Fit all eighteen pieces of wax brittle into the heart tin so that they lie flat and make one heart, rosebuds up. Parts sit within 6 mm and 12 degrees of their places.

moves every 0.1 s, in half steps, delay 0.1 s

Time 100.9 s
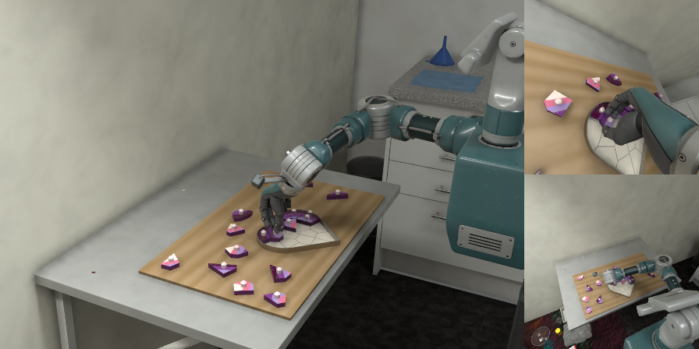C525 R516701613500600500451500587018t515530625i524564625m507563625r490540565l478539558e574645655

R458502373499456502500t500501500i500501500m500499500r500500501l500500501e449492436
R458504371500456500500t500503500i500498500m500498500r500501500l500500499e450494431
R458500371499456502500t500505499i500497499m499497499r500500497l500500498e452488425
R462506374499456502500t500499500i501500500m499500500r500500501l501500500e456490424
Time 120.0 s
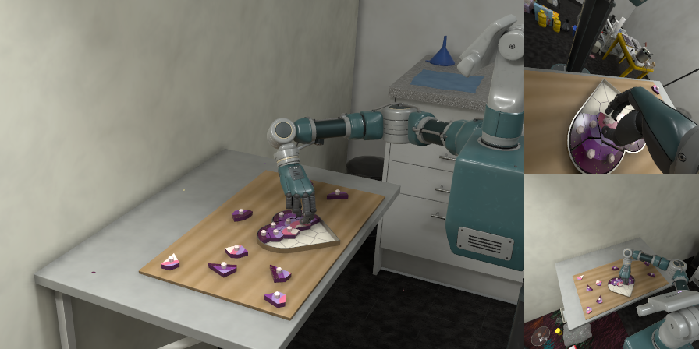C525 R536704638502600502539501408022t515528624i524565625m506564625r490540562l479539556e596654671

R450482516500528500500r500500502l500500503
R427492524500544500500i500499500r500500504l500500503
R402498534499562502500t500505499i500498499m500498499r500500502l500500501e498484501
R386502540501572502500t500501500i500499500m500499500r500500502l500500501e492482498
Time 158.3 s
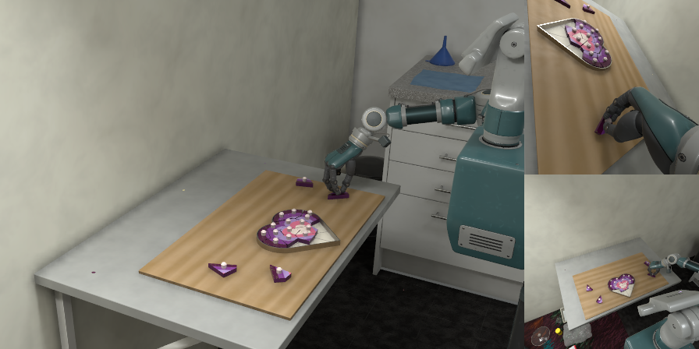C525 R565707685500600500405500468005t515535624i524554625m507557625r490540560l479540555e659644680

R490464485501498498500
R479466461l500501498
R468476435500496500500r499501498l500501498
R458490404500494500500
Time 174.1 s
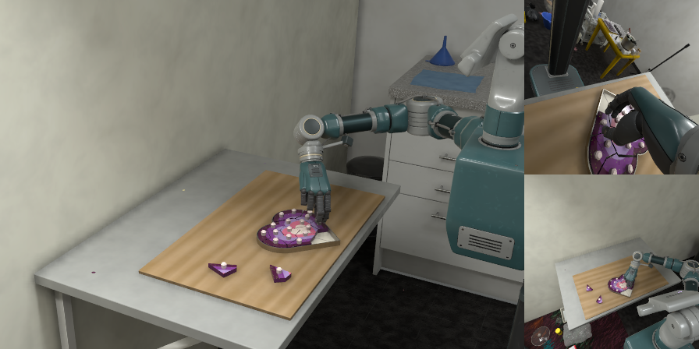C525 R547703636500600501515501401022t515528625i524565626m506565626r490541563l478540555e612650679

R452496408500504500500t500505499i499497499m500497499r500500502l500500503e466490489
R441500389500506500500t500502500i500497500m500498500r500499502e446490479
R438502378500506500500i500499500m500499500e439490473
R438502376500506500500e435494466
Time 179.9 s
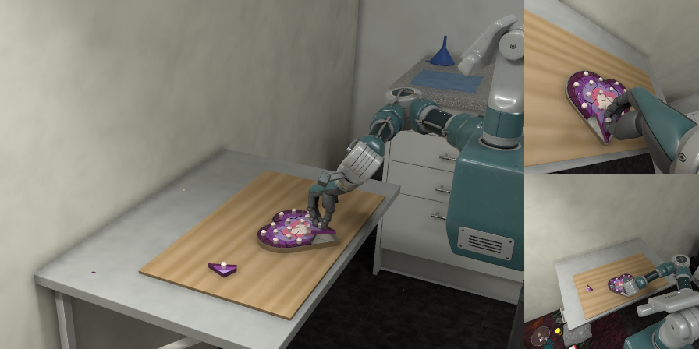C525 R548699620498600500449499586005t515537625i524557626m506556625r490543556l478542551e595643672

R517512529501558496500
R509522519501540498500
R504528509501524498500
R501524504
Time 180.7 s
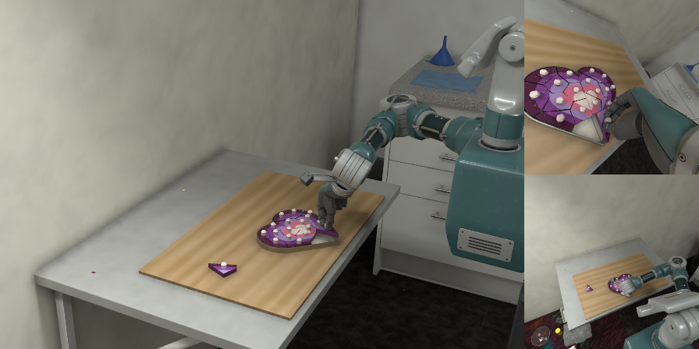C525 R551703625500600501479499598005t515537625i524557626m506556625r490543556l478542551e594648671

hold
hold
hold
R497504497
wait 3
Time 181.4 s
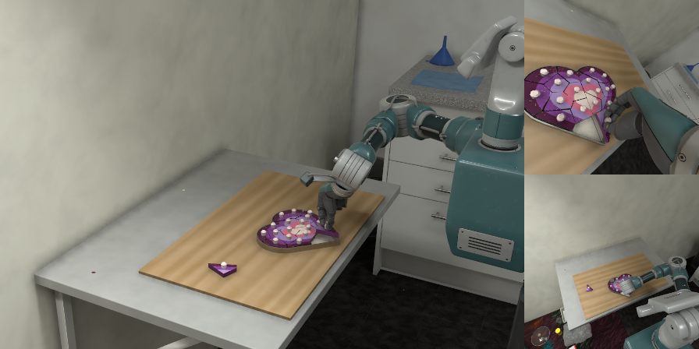C525 R551703625500600501479499598005t514537625i524557626m506557626r490543556l478542551e593648671

R497504497498502499500e503490503
R496504499496506501500e505486503
R496506499495508503500e507482506
R496512499e503484503
R496514499e503482505
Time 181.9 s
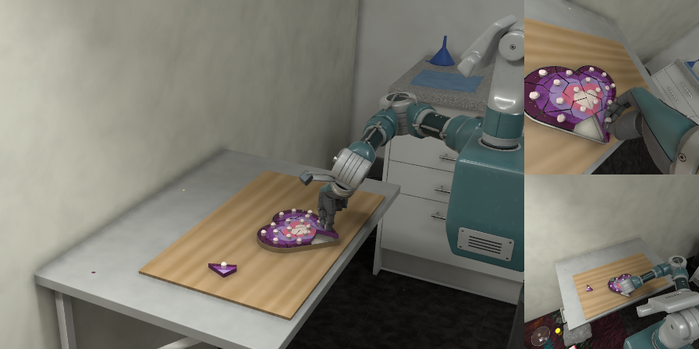C525 R551704625499600499482501598005t514537625i524557626m506557626r490543556l478542551e593647671

R496514501500498500500e503484503
R496514501e503482503
R496512501e500476500
R496512499501498498500
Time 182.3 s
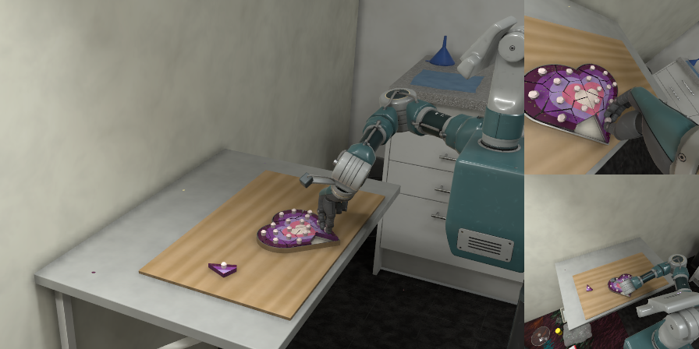C525 R551706625498600499482501598005t514537625i524557626m506557626r490543556l478542551e593644671

hold
hold
hold
R496506499t501505499i499497499m500498499e503488503
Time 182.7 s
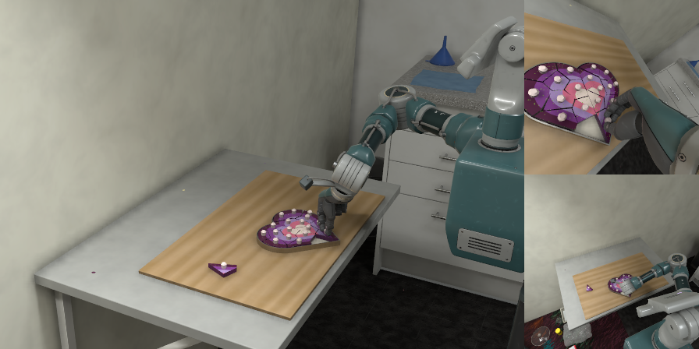C525 R551707625499600499481501598005t514537625i524557626m506557626r490543556l478542551e592643671

R496508499t500499500i500499500m500499500e501484502
Ri500501500m500501500
Rt500499500i500502500m500502500
R496506499t500498500i500503500m500503500
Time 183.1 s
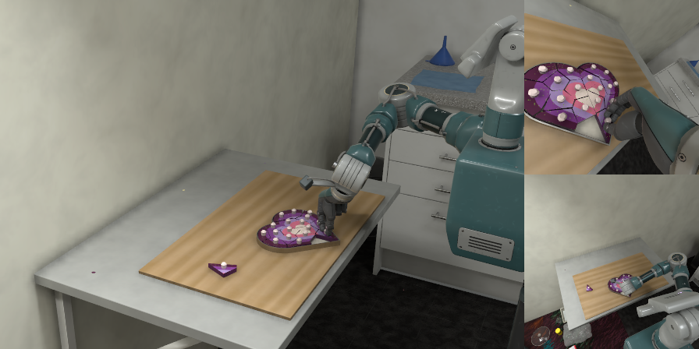C525 R551707625498600499481501598007t514535625i524558626m506557626r490543556l478542551e592641670

R496502499t500497500i500504500m500504500e502478501
R496496499t500492499i500508500m500508500r500499504l500499501e499466498
R496486499t501494499l501498505e504460501
R491476495500498500500t501497500i500503500m500503500r500498507l500499504e502458499
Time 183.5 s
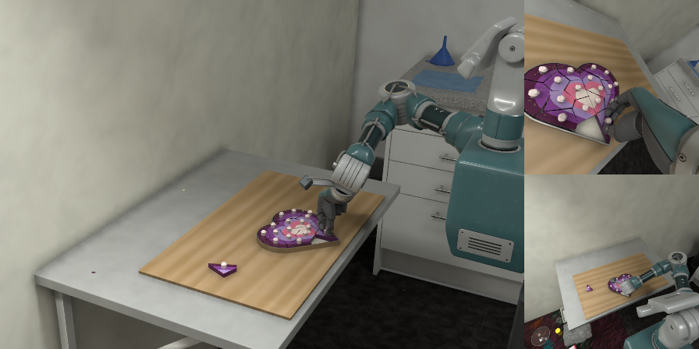C525 R551706625499600499481501598018t514531625i524564626m506563625r490542558l478541552e591637670

R484476490500494500500i500499500l500499503e494460490
R461478475500484500500r500501503l500500502
R440490461501474498500t500503500i500497500m501497500r500499504l501499504
R414496444502464501500t500505499i500498499m500498499r500499502
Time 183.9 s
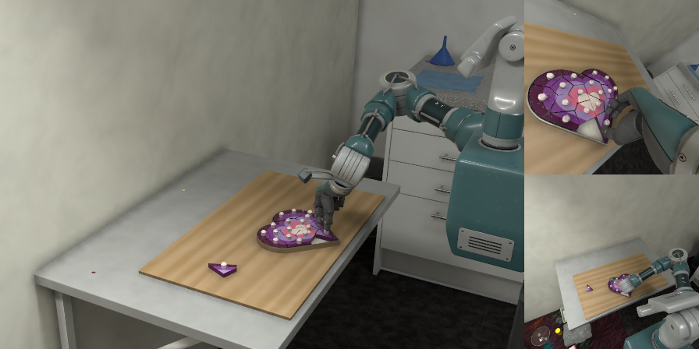C525 R547701622498600499473501596021t515529625i524564626m506565626r490541563l478540556e587632666

R397500431502454501500t501510498i499496499m500496499r500499499l501500500e445482452
R388502424502450501500t500501500i500499500m500499500r500500501l500500501e444484448
R386504424500448500500r500500501e450484447
R386504424500448500500e454488448
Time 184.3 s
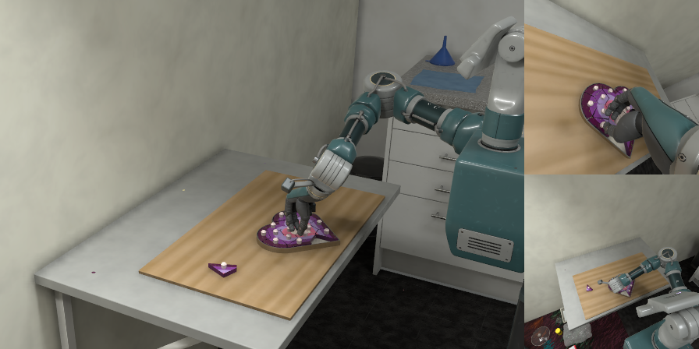C525 R529701610499600500449499586010t515536624i523561625m506561625r490540564l479539558e578631658

R386504424500448500500e456494447
R386502424499448502500e459496445
R387506426499450502500e463500446
R400514434502454501500e468502450
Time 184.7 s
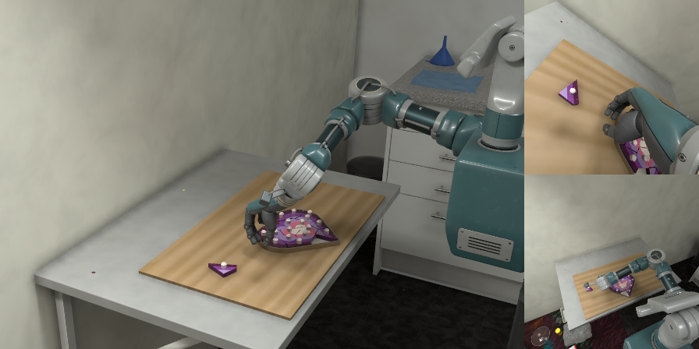C525 R504701593500600501419499558014t515533624i524562625m506562625r490540566l479539560e565632644

R418522445500462500500e474508458
R444522462499476502500e484504473
R465518478499486502500e495496488
R482512491
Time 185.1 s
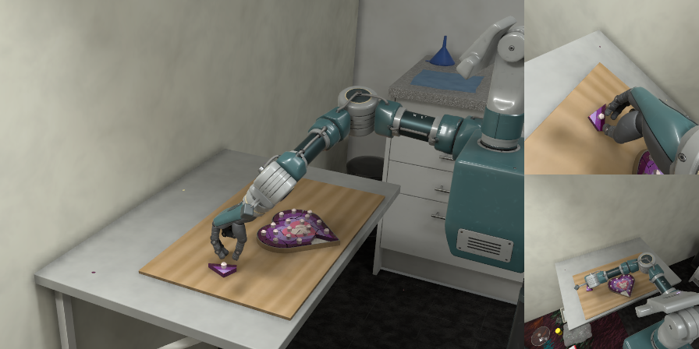C525 R490704583500600501408499539014t515532624i524562625m506562625r490540566l479539560e561636636

R490508497
hold
hold
hold
R495514497
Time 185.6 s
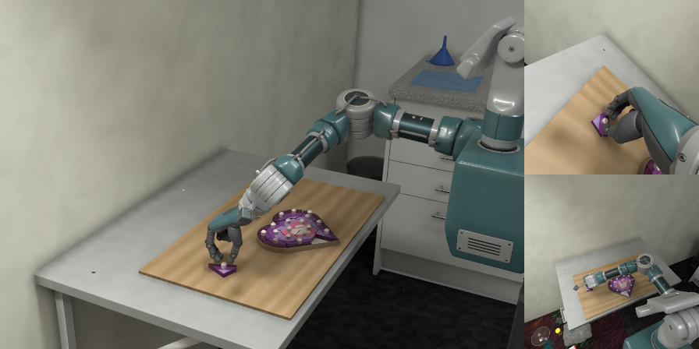C525 R489704583499600501407499537014t515532624i524562625m506562625r490540566l479539560e561636635

R495522497
R497524497
R496520499
R496516499
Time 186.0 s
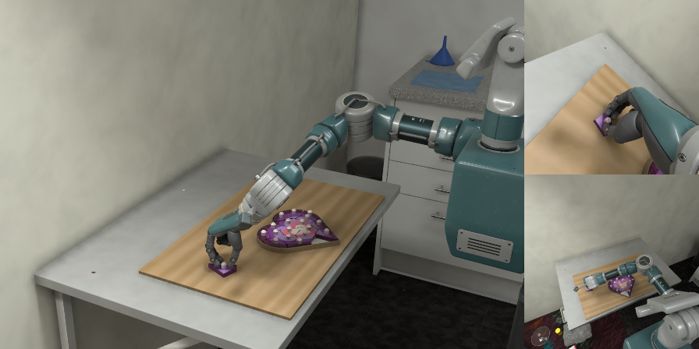C525 R489707583499600501407499537014t515532624i524562625m506562625r490540566l479539560e560638635

R494512498t500503500i500497500m500497500
Rt500505500i500495500m500495500
Rt500505500i500495500m500495500
Rt501507500i500494500m500500499
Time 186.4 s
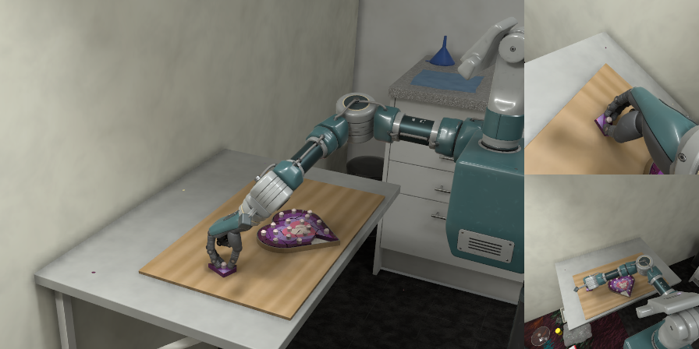C525 R489708583499600501407499537011t514533625i524558626m506560626r490540566l479539560e560639635

Rt501508499i500499500m500501499
Rt501510499
R496514501t501507498i499497499m500498500
Rt502511496i499494498m500495498r500500498l500500499
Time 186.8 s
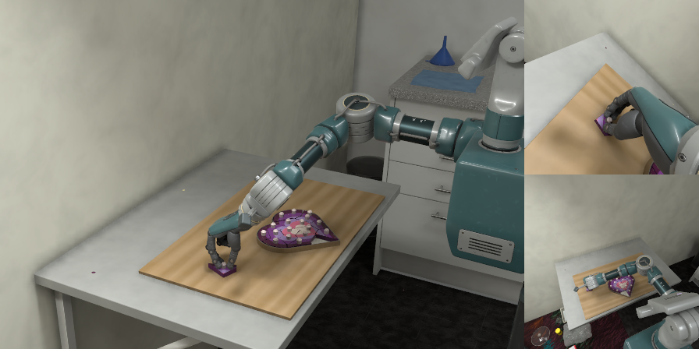C525 R489708582499600501407499537010t514534626i524558626m506561626r490540566l479539560e560639635

Rt502513495i498492498m500494498r500500497l501500497
hold
Rt501510497i499495498r500500497l501501497
R498510499r500500497l501501497
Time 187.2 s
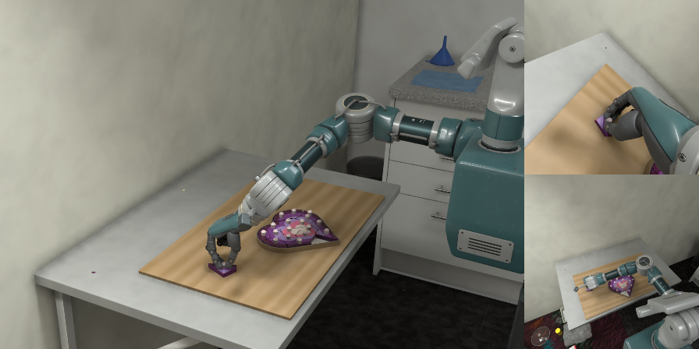C525 R489708583499600501407499537005t514537624i524555626m507559625r490540563l479539557e560639635

R498508499
R496500501r500500497l500500498
R496490501
R498474501500496500500r500501497l500500498
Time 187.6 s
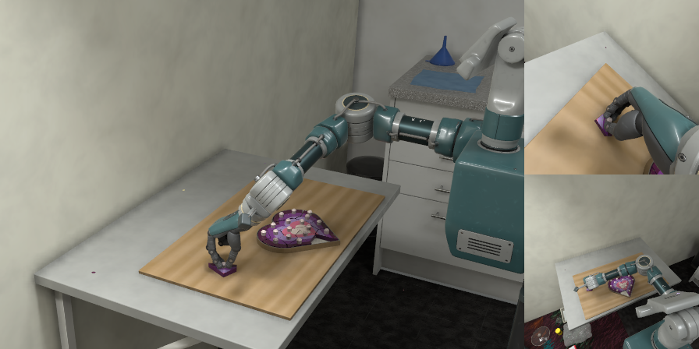C525 R489707583499600501407499537005t515538624i524555625m507560625r490540560l479540554e560639635

R502464501500490500500
R511466507500476500500e524452535
R517476513500462500500r499501499l500501499
R528488520501442498500
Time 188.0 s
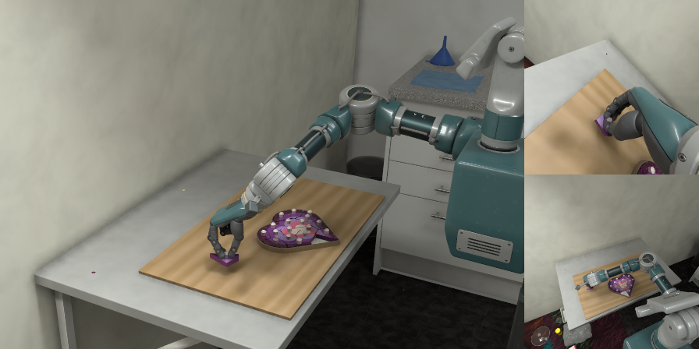C525 R491700584499600502402498522005t515538624i524555625m507560625r490541557l479540552e564633641

R537496523501428498500
R540500527500422500500r500501499l500501499e565478580
R540502527498422499500
R537502524499422498500
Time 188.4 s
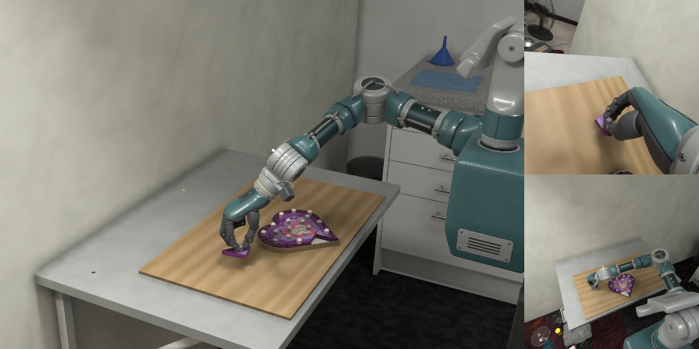C525 R500699590499600501404499471005t515538624i524555625m507560625r490542556l478542551e575632656

R537504524501424498500
R534504526501426498500
R534504526501428498500
R536502526501426498500
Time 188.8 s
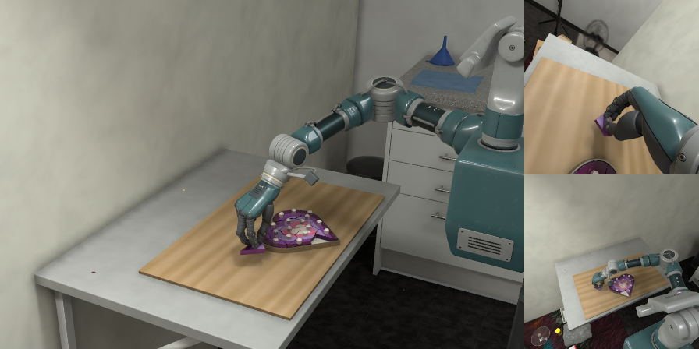C525 R509699595499600501431500427005t515538624i524555625m507560625r490542556l478542551e582637663

R538502527500422500500
R540504527500420500500e524522519
R540504527501418498500e514514510
R538504527501418498500e511508507
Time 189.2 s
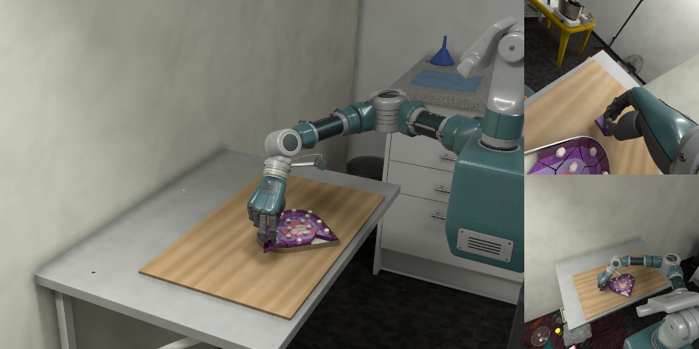C525 R518699600499600501480500402005t515538624i524555625m507560625r490542556l478542551e585645665

R538504529502418499500e505500503
R540506529502420499500e503494503
R540502527502420499500e498492499
R540504527502418499500e498488499
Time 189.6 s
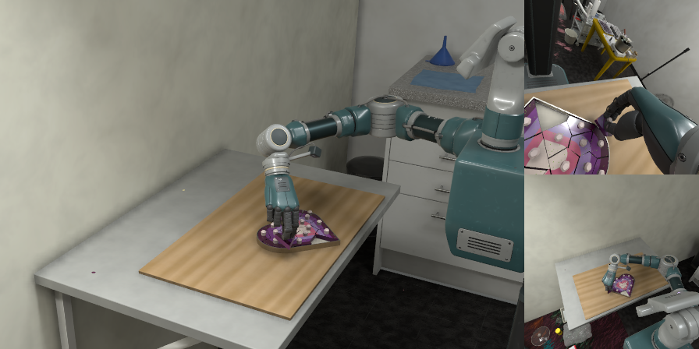C525 R527699605499600500535501406004t515538624i524555625m507560625r490542556l478542551e583647663

R538504527502418499500e498484499
R538504529502420499500m499494497r500501499e501484502
R540504529502420499500e505482505
R542504528502418499500e510484509
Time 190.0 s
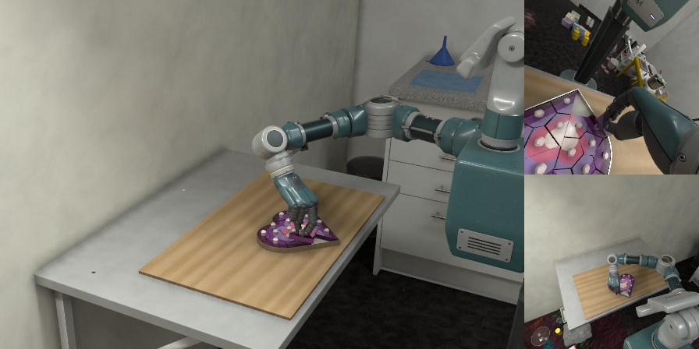C525 R537699611499600500580501440004t515538624i524554625m506560625r490543556l478542551e580646661

R540504527502418499500
R535508524502426499500
R529512522502436499500
R521518516502454501500
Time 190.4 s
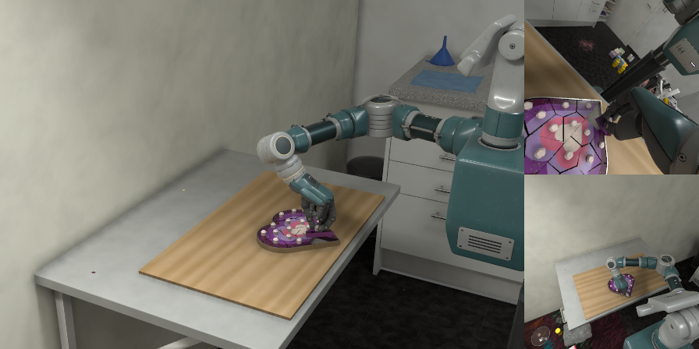C525 R545699616500600500599500487004t515538624i524554625m506560625r490543556l478542551e580646661

R512526509502472501500
R503526505502486499500
R498516501
R494508500
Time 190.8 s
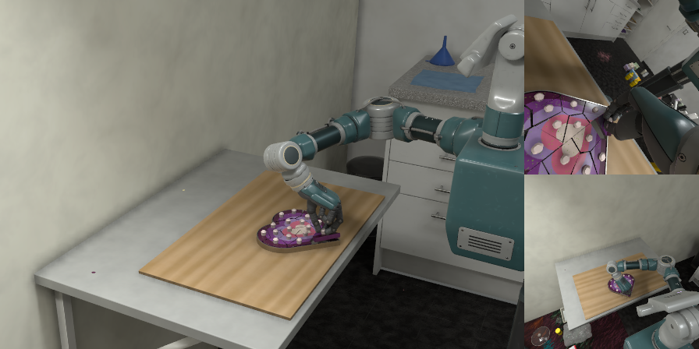C525 R547703618500600501600500501004t515538624i524554625m506560625r490543556l478542551e581647661

hold
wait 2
R494504498499498504500
R494502500497494510500e521478520
R496502501496490514500e525470523
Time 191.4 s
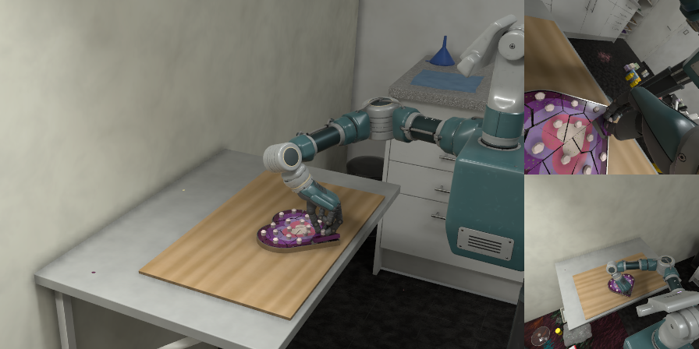C525 R547703618499600501600501501004t515538624i524554625m506560625r490543556l478542551e581648661

R495502503498488514500e525464523
R496504501499492512500
R494506500e517472515
R494508500e510474509
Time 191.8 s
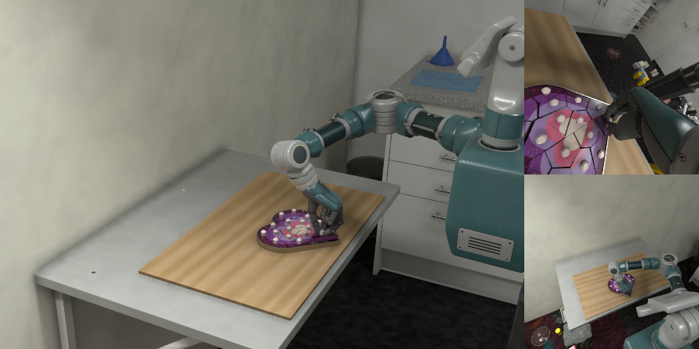C525 R547704618490599499599510508004t515538624i524554625m506560625r490543556l478542551e583644664

R494512498e508476508
R496514499t500508498e510486509
R496514501e511490511
R496514501e511494511
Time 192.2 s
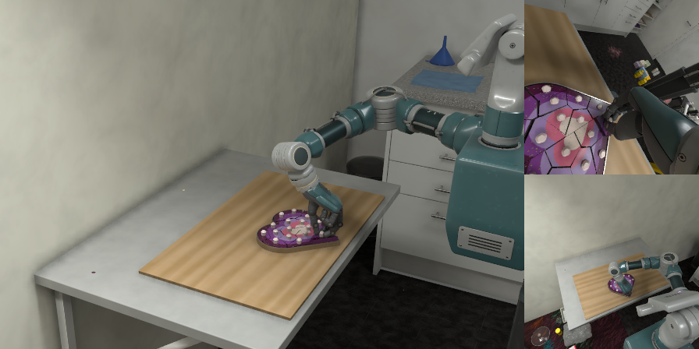C525 R547705618489599499599511508004t515538624i524554625m506559625r490543556l478542551e583641663

R494514500e512494509
R494510500
hold
Rt500507497i499497499
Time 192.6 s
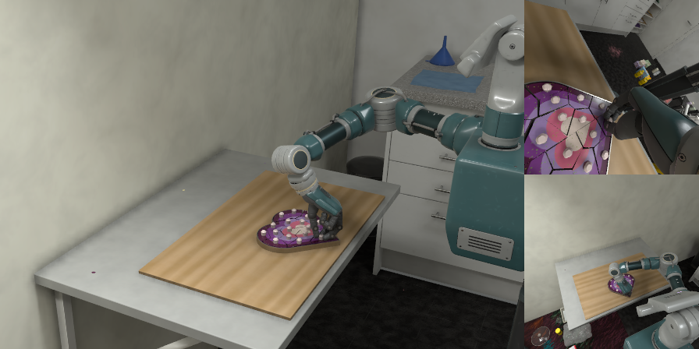C525 R547707618489599499599511508004t515538625i524554625m506560625r490543556l478542551e582642663

Rt500506498m501496499r500500501l500500501
Ri499498500r500499502
R496506499t500503500i500499500m500498500r500500501
R496508499t500501500i500500499m499500500r500500499l500500499
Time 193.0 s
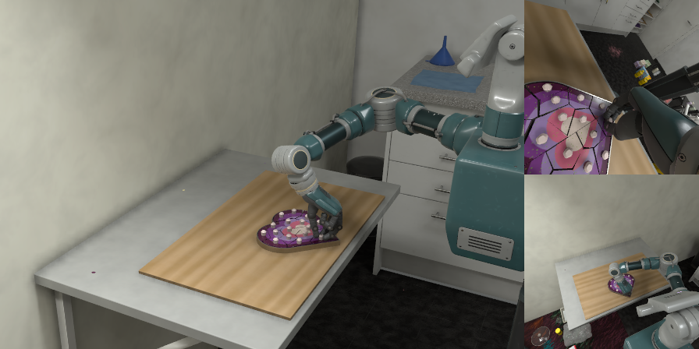C525 R547707618489599499599511508005t514537625i524554625m506560625r490542557l478542552e582642663

Rt500499500i500501500m499501500
Rt500499500i500502500m500502500
Rt500498499i500503500m500503500
R494506498t500497499i500505500m500504500
R494498498t501493499i501510500m500508500r500499502l501498502
R496490499t501494500i500511501m501509501r500498506l501498505
